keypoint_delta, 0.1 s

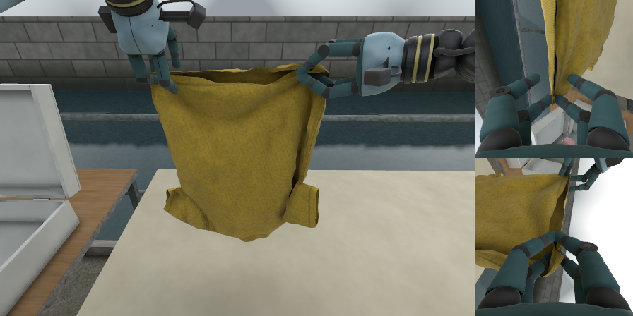R 125 78 412, -80 21 57, -22 -97 6, 0, tips 19 -3 131, 19 6 133, -19 8 134, -19 -6 132. L -134 85 430, 0 79 62, 0 62 -79, 39, tips 19 28 131, 19 -28 131, -19 -8 130, -19 9 130. Base. Head 0 32. Camera 615, 0 53 85, 100 0 0

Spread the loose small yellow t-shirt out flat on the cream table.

R504498476501508497498500498t500522486i500464474m500461473r500536475 L500498476500505493500502501t500500500i500500500m500510495r500489495
